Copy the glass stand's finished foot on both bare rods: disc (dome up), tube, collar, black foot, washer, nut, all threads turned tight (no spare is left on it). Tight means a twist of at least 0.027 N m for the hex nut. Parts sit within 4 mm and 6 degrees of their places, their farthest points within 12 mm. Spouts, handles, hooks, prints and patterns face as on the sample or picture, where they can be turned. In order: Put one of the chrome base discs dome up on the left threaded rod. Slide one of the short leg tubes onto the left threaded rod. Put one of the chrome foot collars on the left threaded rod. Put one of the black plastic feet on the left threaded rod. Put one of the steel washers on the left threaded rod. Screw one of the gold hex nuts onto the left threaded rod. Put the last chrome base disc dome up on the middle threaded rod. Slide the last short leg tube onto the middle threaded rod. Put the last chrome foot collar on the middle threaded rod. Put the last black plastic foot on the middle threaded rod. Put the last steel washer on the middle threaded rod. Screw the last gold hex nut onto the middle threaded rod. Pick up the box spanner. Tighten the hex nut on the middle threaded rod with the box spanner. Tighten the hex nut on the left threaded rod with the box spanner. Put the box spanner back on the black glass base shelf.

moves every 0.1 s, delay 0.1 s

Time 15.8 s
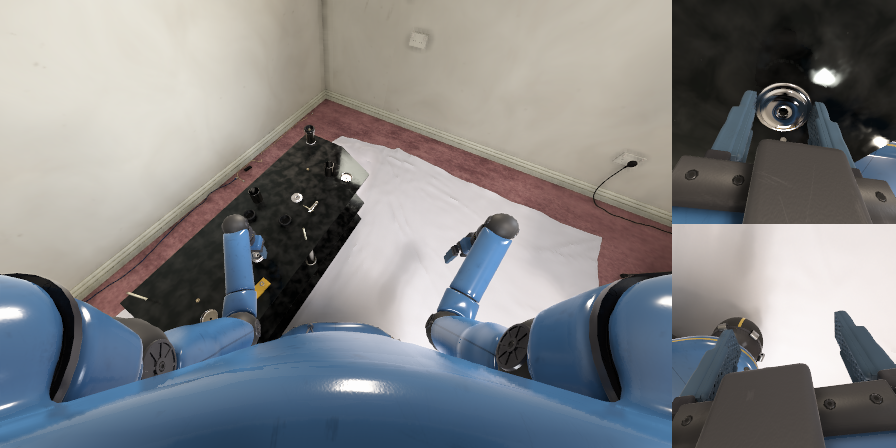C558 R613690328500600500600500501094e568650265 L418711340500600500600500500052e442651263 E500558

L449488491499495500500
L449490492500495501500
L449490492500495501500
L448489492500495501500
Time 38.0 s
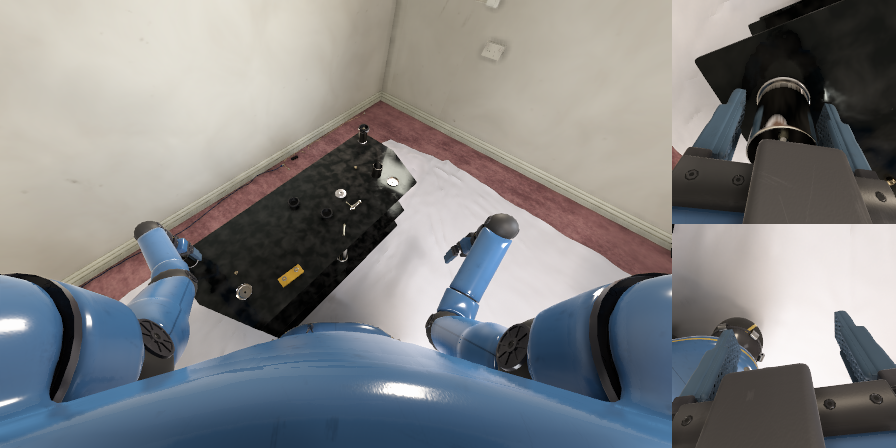C558 R613690328500600500600500501094e568650265 L350716337500600500596500527072e405632284 E500558

L500484500
L500474500
L501466499
L504459498
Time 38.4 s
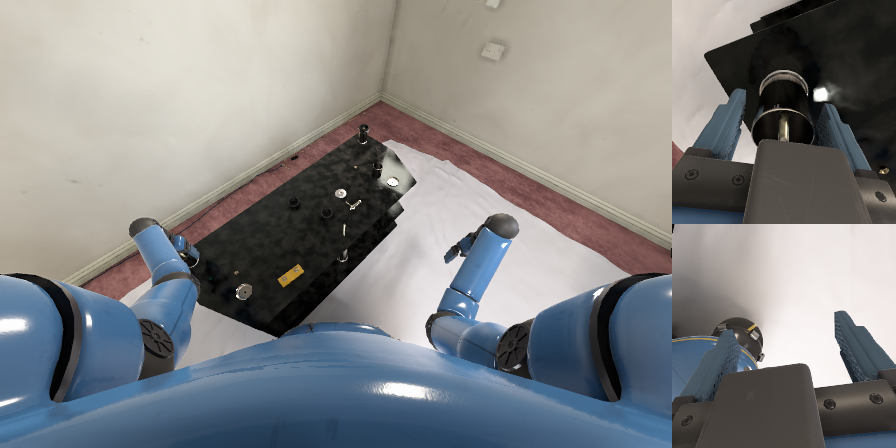C558 R613690328500600500600500501094e568650265 L350710337500600500596500527072e407634283 E500558

L510459495
L524476489
L537497483500500500508
L542508480
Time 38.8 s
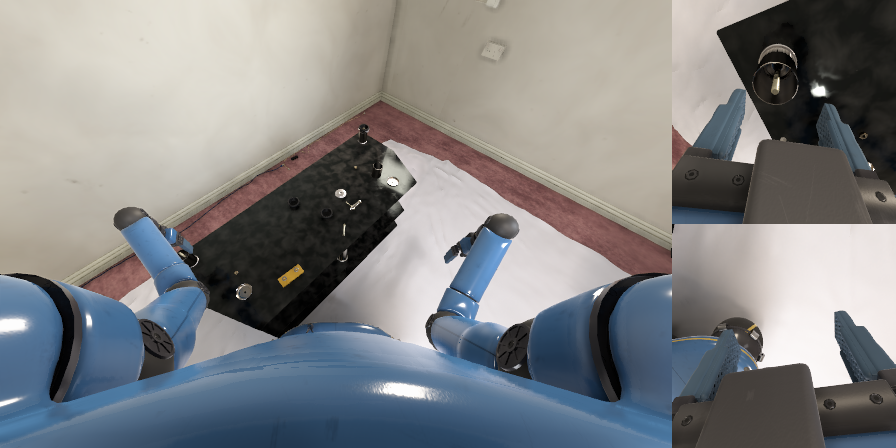C558 R613690328500600500600500501094e568650265 L358694333499600500596500527072e417642275 E500558

L543512479
L543514480
L543514480
L542513480
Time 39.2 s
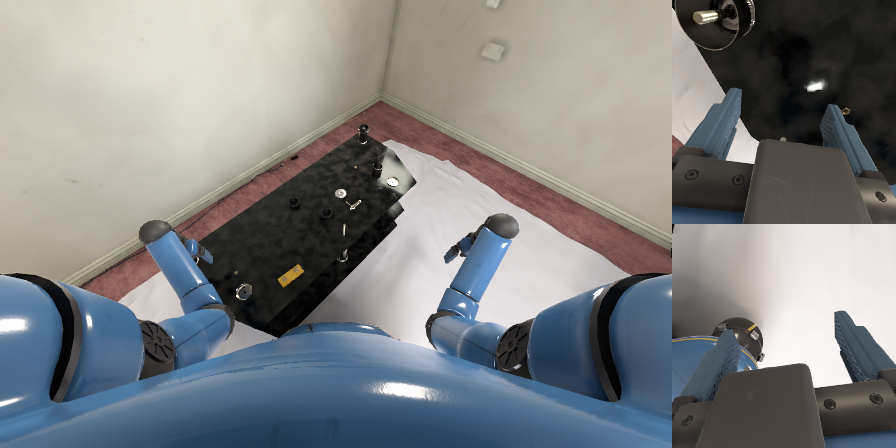C558 R613690328500600500600500501094e568650265 L375699325499600500596501528080e428648266 E500558

L542513480
L542513480500499499500
L541513480
L539512482
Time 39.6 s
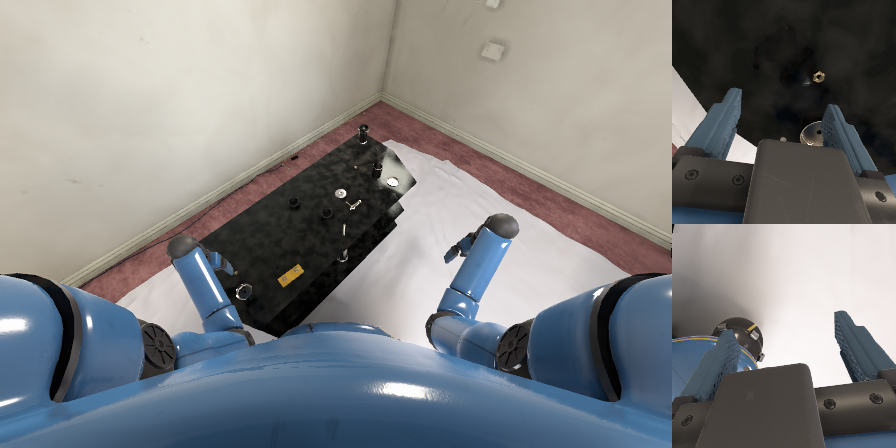C558 R613690328500600500600500501094e568650265 L394705317499600500596500528080e441653252 E500558

L535510484
L526508487
L517506491
L509503496
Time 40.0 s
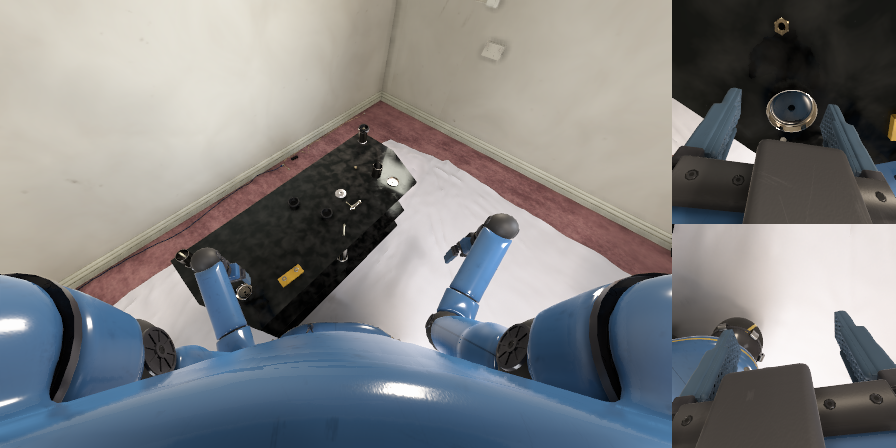C558 R613690328500600500600500501094e568650265 L409709310499600500596500528080e449653240 E500558

hold
hold
hold
L502505496
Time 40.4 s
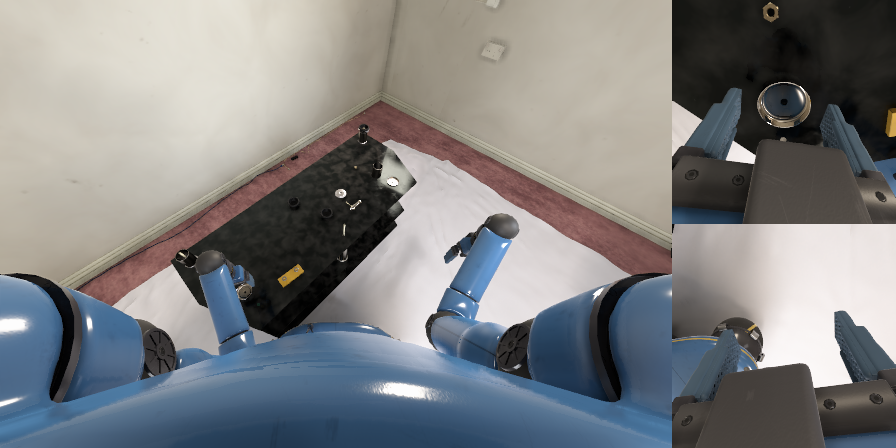C558 R613690328500600500600500501094e568650265 L411710308500600500596500528080e450653239 E500558

L504510493
L504515493
L502518495
L501515498
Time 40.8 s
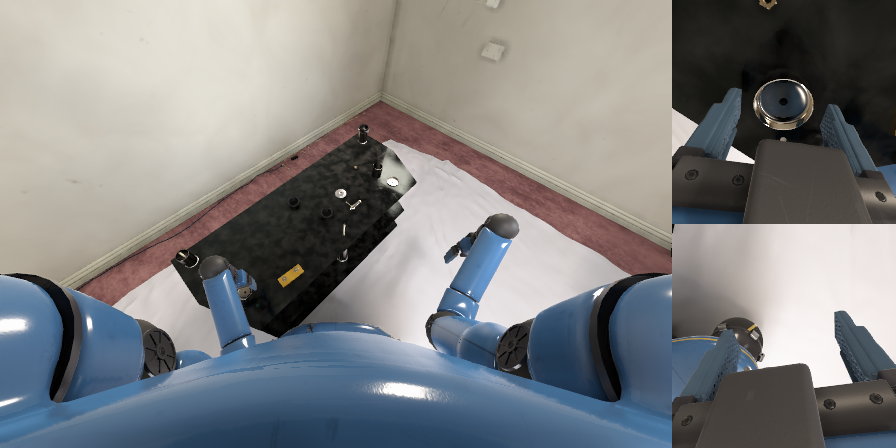C558 R613690328500600500600500501094e568650265 L412716306500600500596500528080e452653236 E500558

L500510499
L500505500
hold
hold
